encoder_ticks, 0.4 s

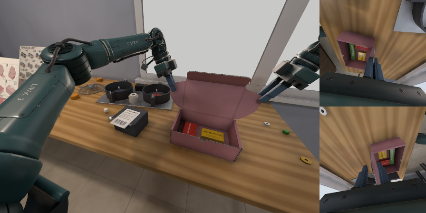R joints 107 30 -92 53 -58 93 -61, 587 -178 996, -1 43 -90, -100 2 2, 27. L joints 111 27 -105 54 -49 86 -63, 590 145 976, -2 -44 -90, 100 -1 -2, 2. Torso joints 250. Base. Head 21 33. Camera 113 32 1197, 78 30 -55, 35 -94 0
3269,2393,1000,2657,1386,3110,1356,27,3308,2350,858,2665,1496,3027,1328,2,250,0,0,2048,2283,2427

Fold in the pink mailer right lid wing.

3252,2400,999,2687,1380,3081,1367,24,3308,2349,857,2664,1496,3028,1328,0,250,0,0,2048,2282,2426
